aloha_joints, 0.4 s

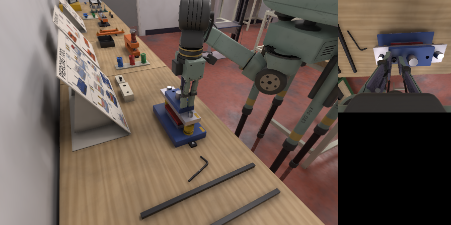R joints 61 108 -63 112 -62 106 -117, 618 1 140, 0 0 -100, -5 -100 0, 15. Torso joints 584. Base. Camera 870 406 477, -33 -69 -64, -91 41 3
[1.057, 1.892, -1.106, 1.952, -1.082, 1.850, -2.049, 0.13, 0.584, 0.000, 0.000, 0.000]

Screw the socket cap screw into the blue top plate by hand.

[1.024, 1.836, -1.070, 1.949, -1.115, 1.910, -2.775, 0.07, 0.583, 0.000, 0.000, 0.000]
